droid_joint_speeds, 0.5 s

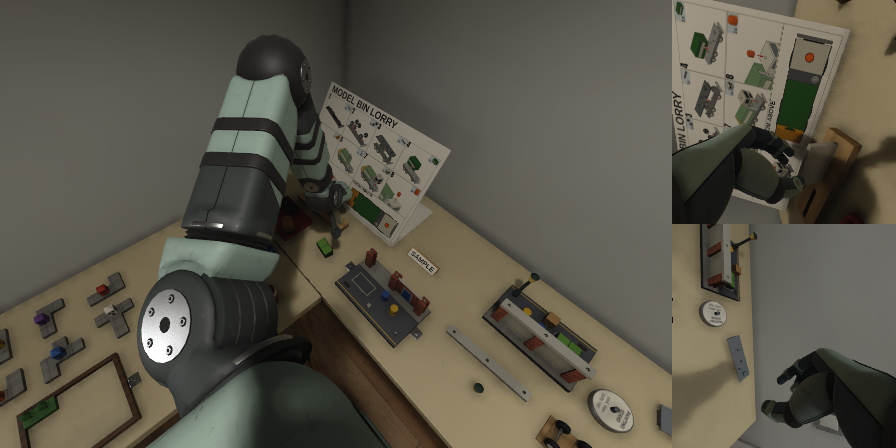R joints 158 21 -27 125 -13 15 -69, 475 -397 1111, 21 -42 -88, 90 43 1, 15, tips 13 20 105, 13 59 105, 5 36 63, -9 34 55. L joints 123 37 -13 109 1 38 -49, 450 483 932, -1 47 -88, -100 -2 0, 24, tips 12 -21 104, 20 -58 105, 6 -57 105, -8 -34 55. Torso joints 846. Base. Head 50 53. Camera 102 57 1571, 39 46 -80, 77 -64 0

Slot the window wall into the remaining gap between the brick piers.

[0.00, 0.00, 0.00, 0.00, 0.00, 0.00, 0.00, 0.82, 0.000, 0.000, 0.000, 0.000, 0.000, 0.000, 0.000, 0.000, 0.000, 0.000, 0.000, 0.000, -0.19, 0.01, 0.08, -0.10, -0.01, 0.07, 0.03, 0.90, 0.000, -0.010, 0.000, 0.000, 0.015, 0.000, 0.000, 0.014, 0.000, 0.000, 0.000, 0.000, 0.000, 0.000, 0.000, 0.000, 0.00, 0.00]
